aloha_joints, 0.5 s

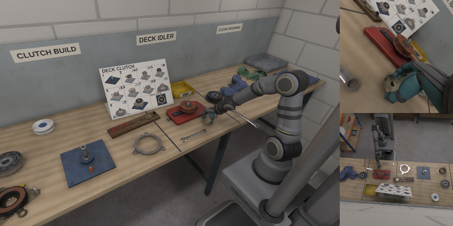R joints 18 13 17 129 -47 3 43, 475 6 19, 0 0 -100, 100 1 0, 42, tips 13 11 104, 20 66 105, 6 65 105. Torso joints 518. Base. Camera -125 702 735, 65 -45 -61, -54 -84 5
[0.311, 0.222, 0.298, 2.251, -0.819, 0.047, 0.758, 0.52, 0.013, 0.011, 0.104, 0.020, 0.066, 0.105, 0.006, 0.065, 0.105, 0.518, 0.000, 0.000, 0.000]

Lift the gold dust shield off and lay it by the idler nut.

[0.311, 0.222, 0.299, 2.251, -0.818, 0.048, 0.757, 0.73, 0.013, 0.003, 0.105, 0.020, 0.075, 0.105, 0.006, 0.074, 0.105, 0.518, 0.000, 0.000, 0.000]
